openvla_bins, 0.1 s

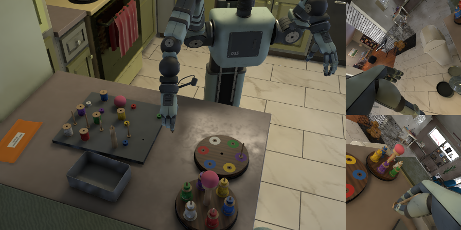R -1 40 1123, 4 79 61, -10 61 -78, 0, tips 13 33 105, 13 48 105, 6 37 61, -8 34 54. L 510 -174 1161, -1 75 66, -38 -61 70, 81, tips 13 10 103, 18 -89 104, 3 -89 105, -11 -90 102. Base. Camera 910, 0 -75 -66

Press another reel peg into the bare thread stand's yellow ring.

145 136 125 128 123 122 0 128 128 128 128 128 128 128 128 128 128 128 128 128 128 128 128 128 128 255 128 128 128 128 128 128 128 128 128 128 128 128 128 128 128
